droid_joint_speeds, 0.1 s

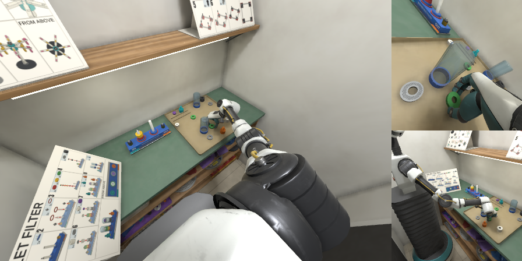R joints 25 41 52 66 -60 -55, 479 -533 19, 0 0 -100, 93 37 0, 35, tips 15 20 125, 24 70 126, 6 70 126, -10 40 66, -22 39 60. Torso joints 442. Base. Head -38 50. Camera 52 -53 720, 50 -39 -77, -62 -79 0

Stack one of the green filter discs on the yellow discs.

[-0.11, 0.07, 0.24, 0.01, -0.06, 0.17, 0.80, 0.010, 0.007, 0.001, 0.000, 0.000, 0.000, 0.000, 0.000, 0.000, 0.000, 0.000, -0.010, 0.000, 0.000, -0.020, 0.000, 0.000, 0.000, 0.00, 0.00, 0.00]
